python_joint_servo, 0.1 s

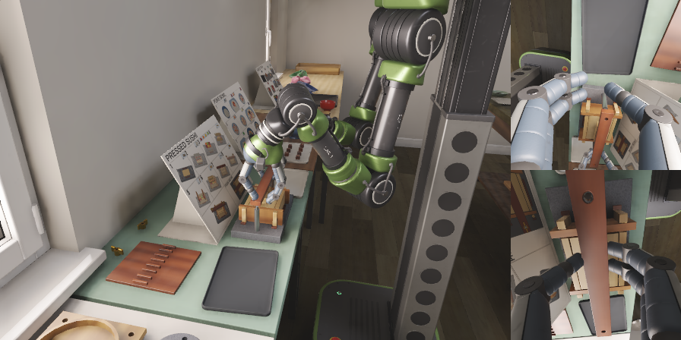R joints -51 14 107 -28 -93 -138, 426 125 927, -3 1 -100, -100 -1 3, 24, tips 0 -22 144, 12 19 146, -12 20 146. L joints 41 2 139 24 -106 157, 376 422 1009, 0 0 -100, 100 6 0, 20, tips 0 19 145, 12 -18 146, -12 -18 147. Torso joints 621. Base. Camera 199 1185 1428, 23 -88 -41, -97 -25 0
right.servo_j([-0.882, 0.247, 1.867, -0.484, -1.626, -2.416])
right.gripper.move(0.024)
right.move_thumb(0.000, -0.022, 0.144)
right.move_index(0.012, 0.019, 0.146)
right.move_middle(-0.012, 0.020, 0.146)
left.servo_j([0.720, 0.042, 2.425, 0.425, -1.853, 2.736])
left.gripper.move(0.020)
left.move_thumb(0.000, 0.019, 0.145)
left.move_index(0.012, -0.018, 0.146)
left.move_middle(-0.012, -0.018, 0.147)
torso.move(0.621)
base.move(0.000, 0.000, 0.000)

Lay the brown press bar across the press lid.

right.servo_j([-0.882, 0.241, 1.870, -0.482, -1.622, -2.415])
right.gripper.move(0.009)
right.move_thumb(0.000, -0.001, 0.136)
right.move_index(0.012, 0.002, 0.140)
right.move_middle(-0.012, 0.002, 0.138)
left.move_middle(-0.012, -0.017, 0.147)
